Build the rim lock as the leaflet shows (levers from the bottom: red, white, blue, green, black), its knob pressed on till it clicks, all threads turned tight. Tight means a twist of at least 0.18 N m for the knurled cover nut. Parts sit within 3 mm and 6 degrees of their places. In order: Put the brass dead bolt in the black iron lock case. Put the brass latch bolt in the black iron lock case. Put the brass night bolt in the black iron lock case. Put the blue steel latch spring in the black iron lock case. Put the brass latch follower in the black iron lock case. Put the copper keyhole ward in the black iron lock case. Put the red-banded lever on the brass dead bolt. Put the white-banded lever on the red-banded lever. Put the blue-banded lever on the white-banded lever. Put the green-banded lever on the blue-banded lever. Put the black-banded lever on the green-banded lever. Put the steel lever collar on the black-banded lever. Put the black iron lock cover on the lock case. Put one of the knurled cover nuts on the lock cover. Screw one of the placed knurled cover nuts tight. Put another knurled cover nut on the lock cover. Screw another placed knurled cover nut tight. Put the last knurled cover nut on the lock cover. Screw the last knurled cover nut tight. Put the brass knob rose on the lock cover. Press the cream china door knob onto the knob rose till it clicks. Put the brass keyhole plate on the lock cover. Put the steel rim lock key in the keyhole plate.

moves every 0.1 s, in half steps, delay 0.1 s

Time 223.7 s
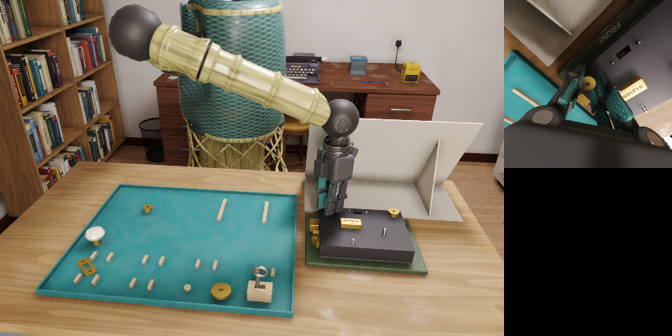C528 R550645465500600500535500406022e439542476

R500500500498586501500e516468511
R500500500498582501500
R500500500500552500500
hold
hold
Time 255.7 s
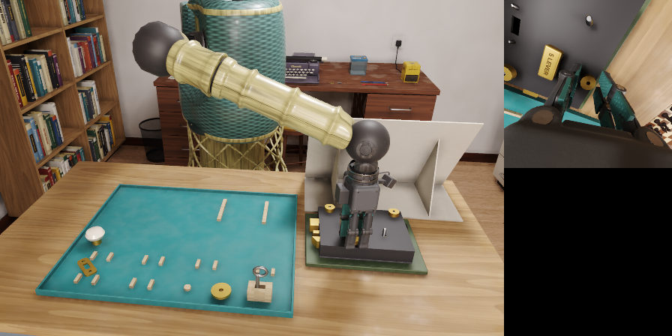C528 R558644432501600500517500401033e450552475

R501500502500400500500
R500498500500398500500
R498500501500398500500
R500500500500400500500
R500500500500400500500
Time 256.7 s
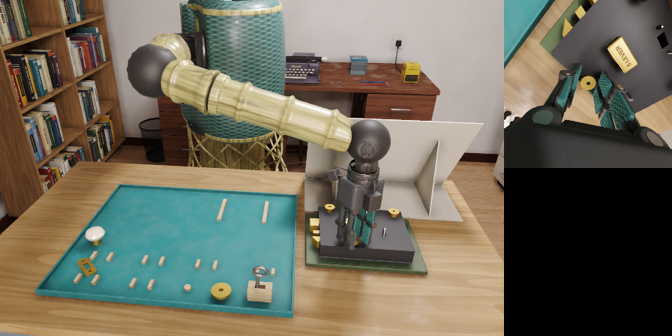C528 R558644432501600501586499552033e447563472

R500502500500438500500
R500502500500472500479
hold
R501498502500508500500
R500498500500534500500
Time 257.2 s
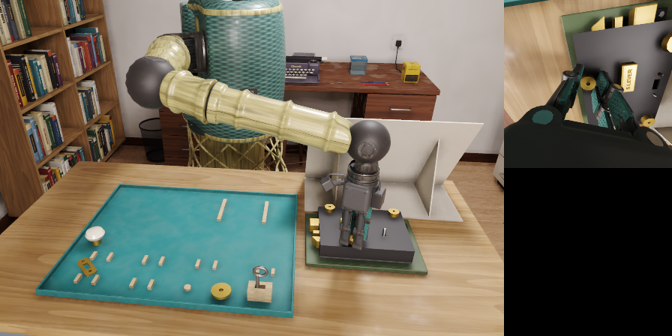C528 R558644432501600501551499586022e445568471

R500498500500560500500
R500500500500580500500
R500500500500594500500
R500500500500598500500
R500500500500598500500
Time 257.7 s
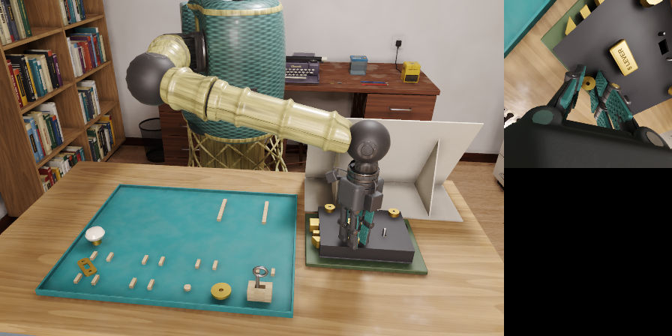C528 R558644432501600501591499541021e446566472

R500500500500598500500
R500500500500598500500
R500500500501598502500
R500500500501598502500
R500500500500600500500
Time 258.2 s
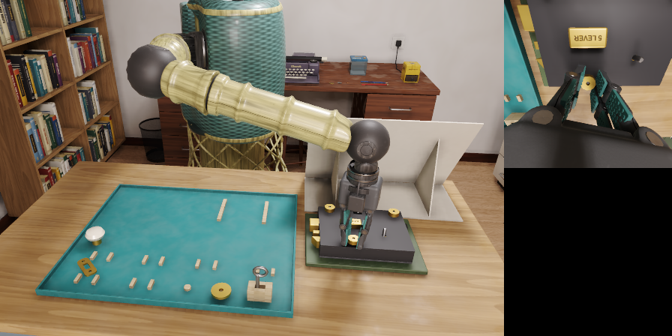C528 R558644432501600501587499451021e447562472

R500500500500600500500
R500500500501600502500
R500500500501602502500
R500500500501604502500
R500500500500602500500
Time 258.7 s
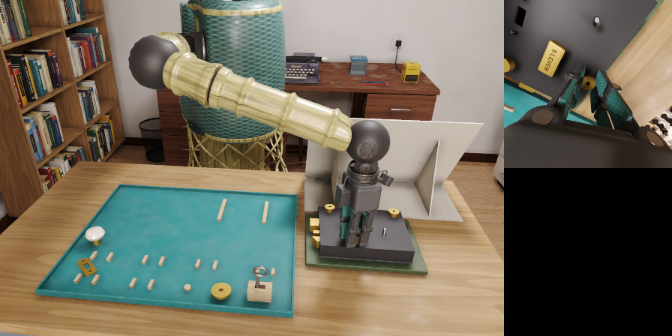C528 R558644432501600501508500400021e448557473

R500500500500602500500
R500500500501602502500
R500500500501604502500
R500500500501604502500
R500500500500602500500
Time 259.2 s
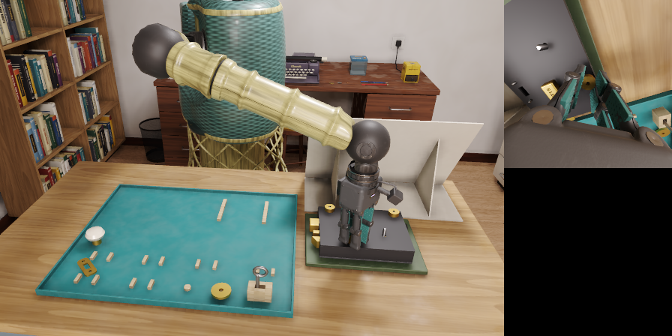C528 R558644432501600501421502439021e451551475

R500500500498602501500
R500500500500604503500
R500500500501604502500
R500500500501604502500
R500500500501604502500
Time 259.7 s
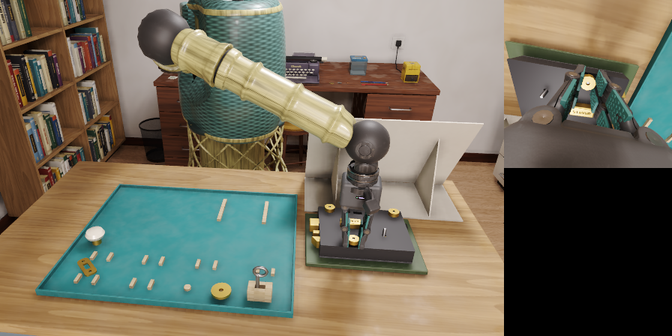C528 R558644432502600501406501533021e454545477

R500500500500602503500
R500500500500604503500
R500500500501604502500
R500500500501602502500
R500500500501586502500
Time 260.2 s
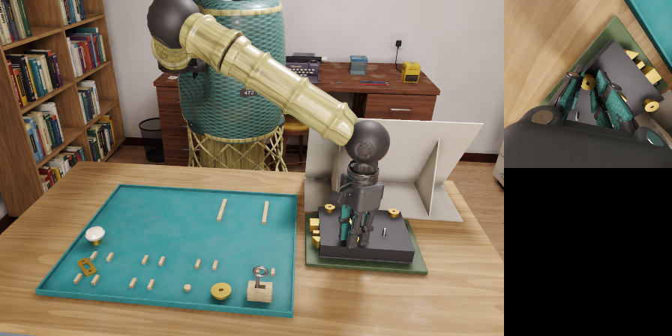C528 R558644432502600501477500597021e460536480

R500500500501564502500
R501502502501548502500e538464524
R500502503501546502500e585428556
R500500500500540503512e598428567
R500500500498522504500
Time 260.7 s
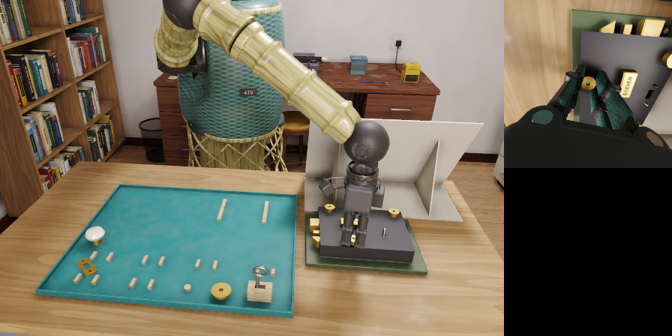C528 R558645432502600502538498592021e471525488

Re525486516
hold
hold
hold
hold
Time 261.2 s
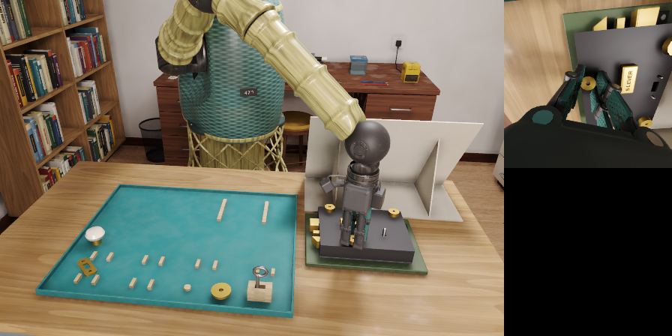C528 R558645432501600501547499588029e478521493

hold
hold
hold
hold
R500500500500458500500
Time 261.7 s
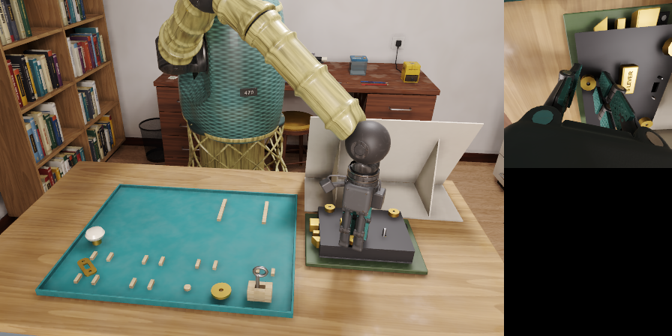C528 R558645432501600501547499588033e479520493

R501500502499416498500
R499500498499402498500
R497500500500400500500
R501500502500400500500
R501500502500402500500
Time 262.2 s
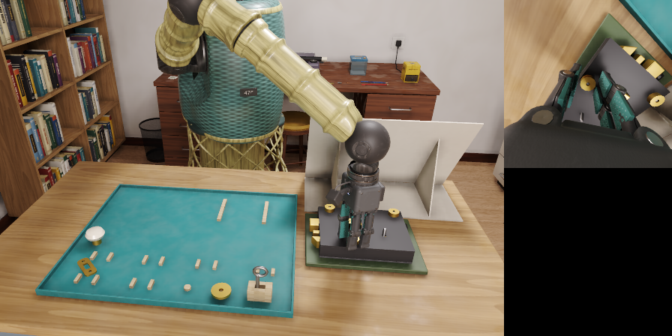C528 R558645432501600500470500595033e470526487

R500500500500402500500e471528482
R500500500499402498500
R501500502502402499500
R500500500502402499500
R500500500500402500500
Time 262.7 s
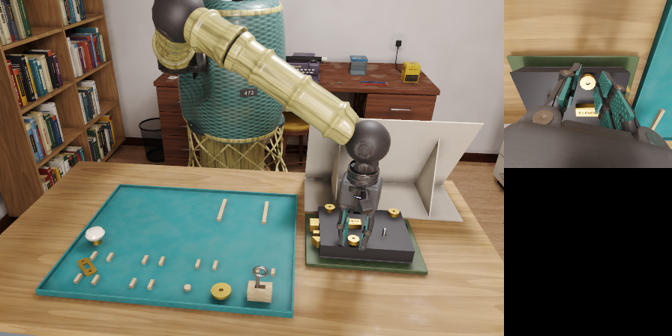C528 R558644432501600501405501530033e462534482

R501500502499402498500
R501500502499402498500e482522489
R500502500500402500500
R500500500500402500500
R500500500500402500500
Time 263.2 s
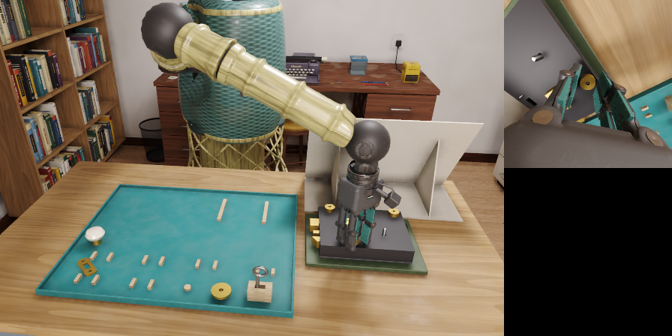C528 R558645432501600500420501440033e456542478

R500498500500402500500
R501500502500404500500
R501502502500402500500
R500500500499408498500
R498500501500434500500
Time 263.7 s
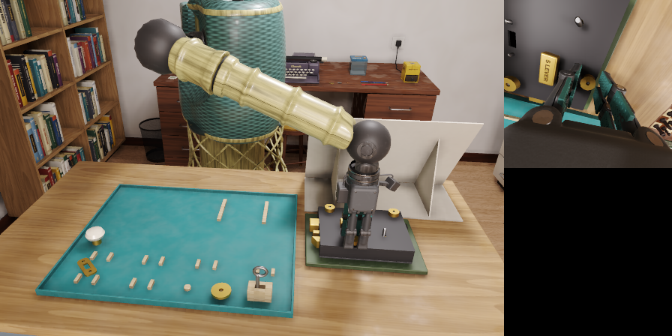C528 R558645432501600500501500400033e452550475

R500498500500464500479
R503500500
R501500502500504500500
R500500500500530500500
R500500500500556500500
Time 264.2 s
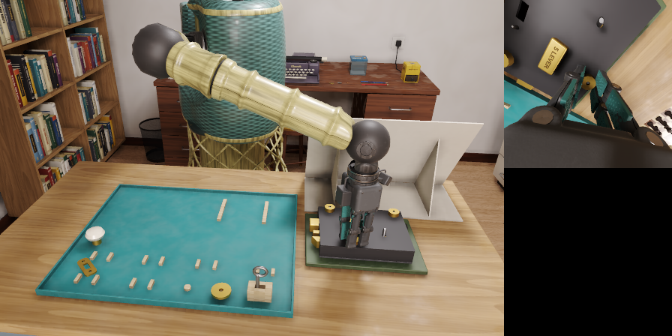C528 R558644432501600500521500402021e450552474

R500500500500578500500
R500500500500594500500e514470509
R500502500501600502500
R500502500501600502500
R500502500500600500500
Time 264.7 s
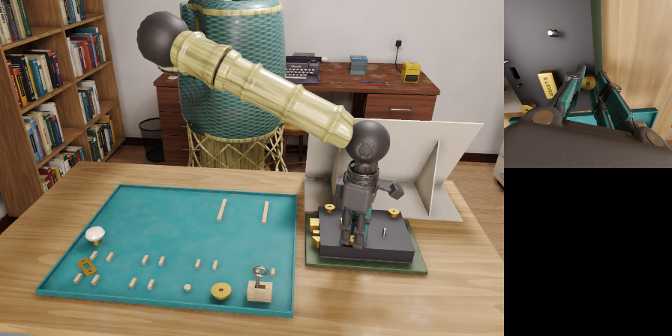C528 R558644432501600501442501418021e453546476

R500502500500600500500
R500502500501600502500
R500502500501600502500
R500502500501602502500e525466516
R500502500500600503500
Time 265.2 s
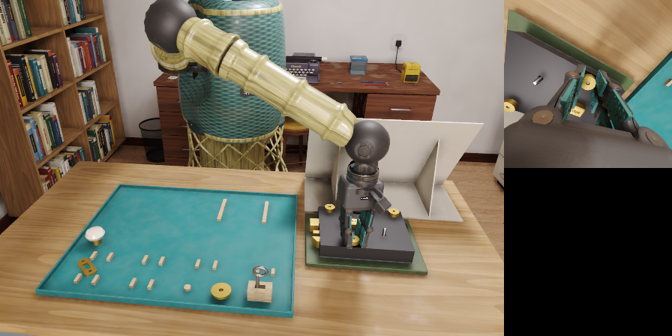C528 R558645432502600501400502501021e457539479

R500502500500598503500
R500502500500600503500
R500502500501600502500
R500500500501594502500
R500500500498560501500
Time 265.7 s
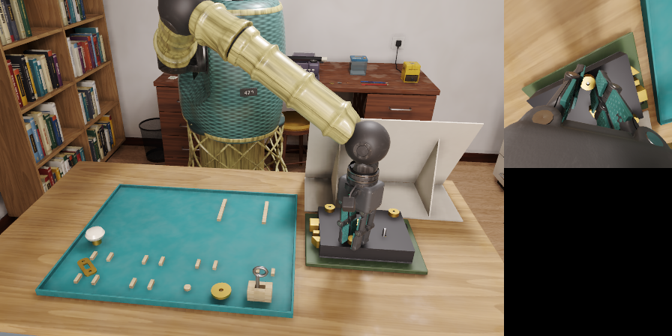C528 R558645432501600501442500581022e465531484

hold
R500500500500506500500
hold
R500500500500502500510
hold
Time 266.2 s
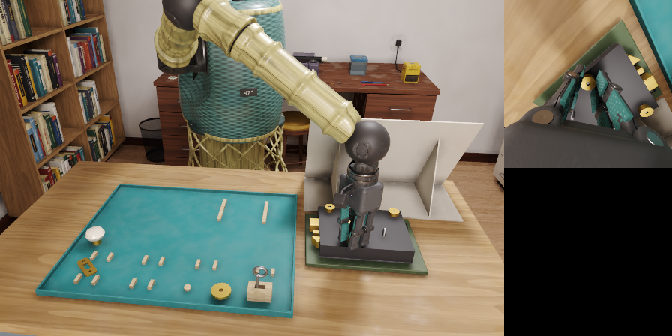C528 R558645432501600500457500590023e467528485

hold
hold
hold
hold
R497478500
R489460496500498500520
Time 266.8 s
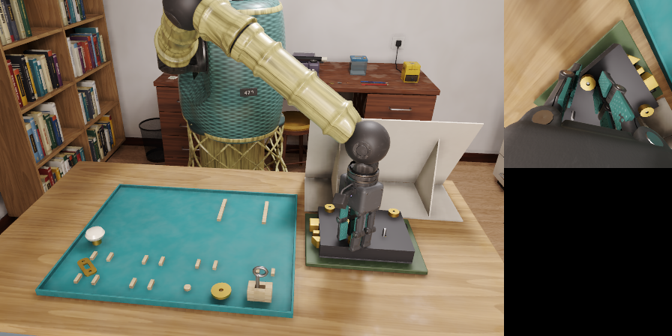C528 R558645432501600500457500590033e467528485

R459460486500486500500
R431472475501476502500e439484496
R412482466501472502500e427490493
R406490465500470500500e420498490
R405494467500470500500e417504490
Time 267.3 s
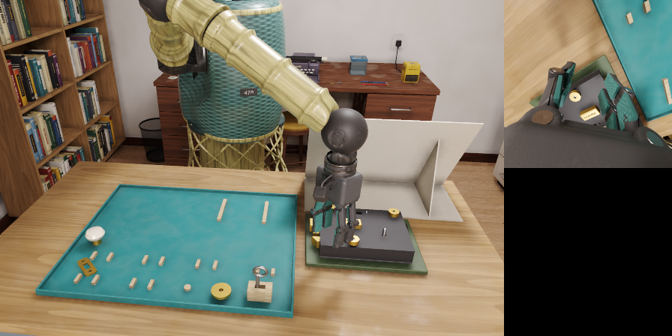C528 R542636426501600500442500581053e454524485

R406494465501470502500e421506492
R406492465501470502500e424506495
R406494465500470500500e423508498
R405496467500470500500
R406498465501470502500
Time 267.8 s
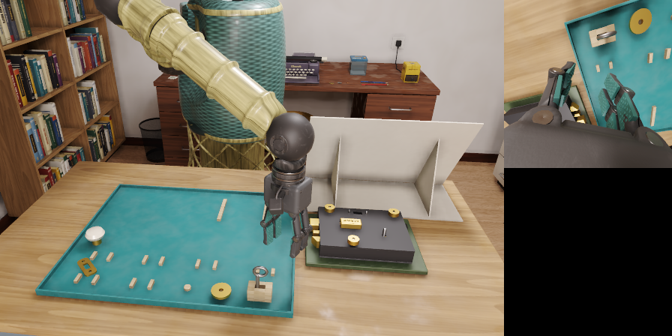C528 R515635416501600500420501560053e432525483

R408500464501472502500
R406504465500472500500
R406512465500470500500
R413524468498470501500
R444550479498472501500
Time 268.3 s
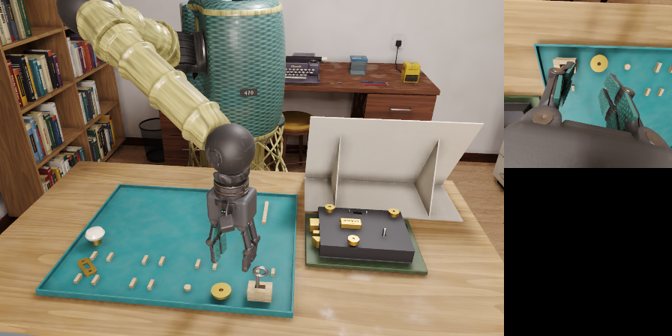C528 R489636406501600501406501535053e412531483

R474570492501470502500
R493564498501470502500
R502542499498474501500
R501518502497484500500
hold
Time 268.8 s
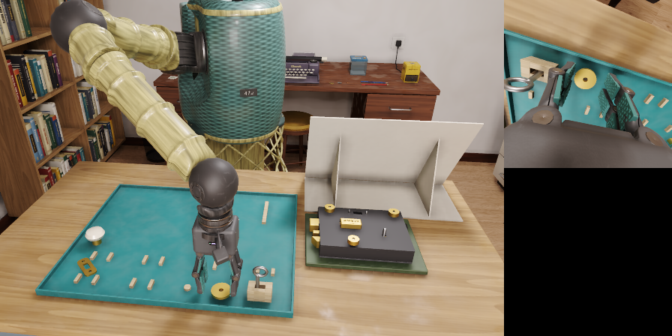C528 R484651404500600500400500510053e407541480

hold
R503500500500500500500
R501502502
R504508505
R508514507
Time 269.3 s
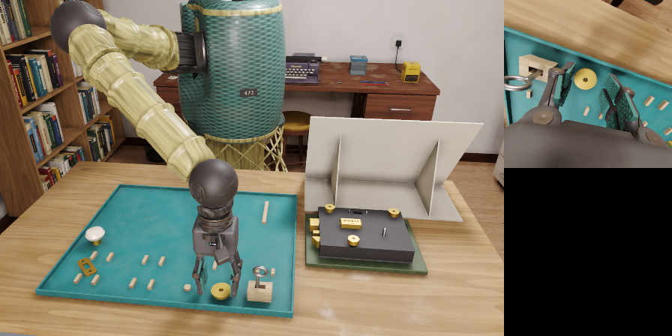C528 R484651404500600500400500509053e407541480

R506520505
R504518502
R501510502
hold
hold
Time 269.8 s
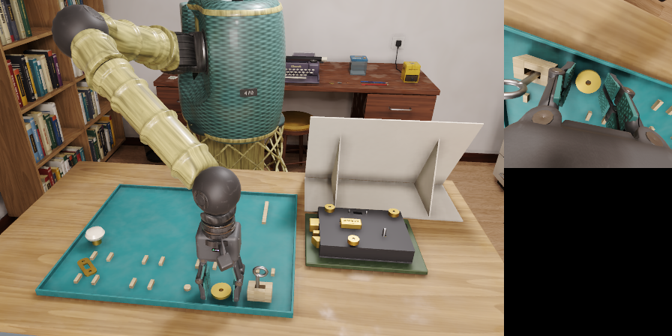C528 R485655405500600500400500509053e408543480

R500498500500500500472
hold
R500500500
hold
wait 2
R501484502500500500490
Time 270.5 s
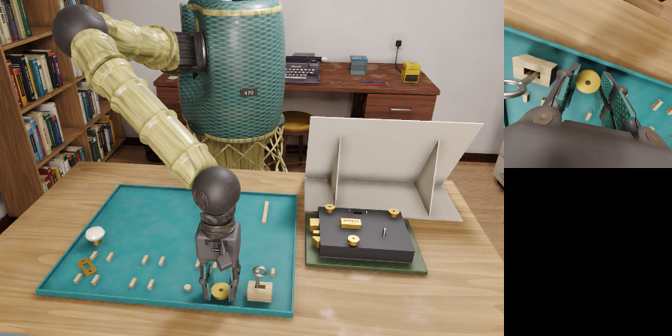C528 R485655405500600500400500509037e408543480

R501468502
R501456502
R501454502
R502454499
R503454500
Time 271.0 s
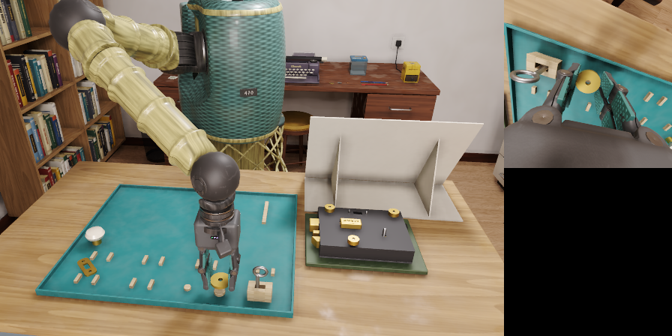C528 R485647405500600500400500509037e406539481

R511454504500502500500
R524454509500506500500
R557464519500510500500
R586480531500514500500
R599494535500514503500
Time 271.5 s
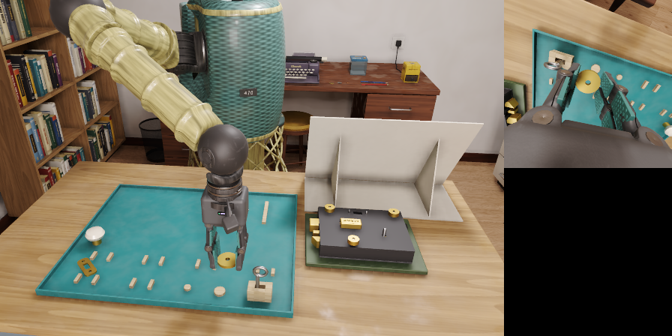C528 R491635407501600500401501513037e409532483

R600498537500514500500e576480495
R599500535499516498500e575484496
R596500535499516498500
R598504537500514500500
R598506537500514500500
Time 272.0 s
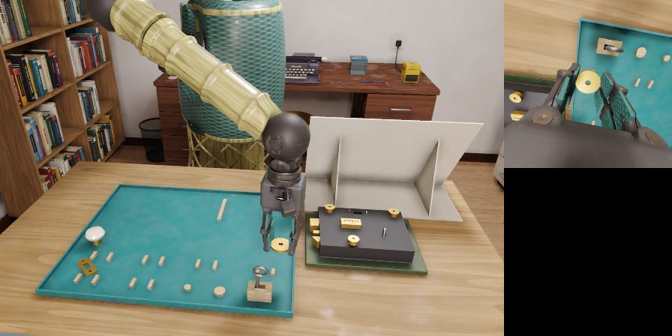C528 R518635417500600500404500528037e429528482

R600506537500516500500
R599506535499516498500
R596506535499514498500
R598506537500514500500
R598506537500516500500
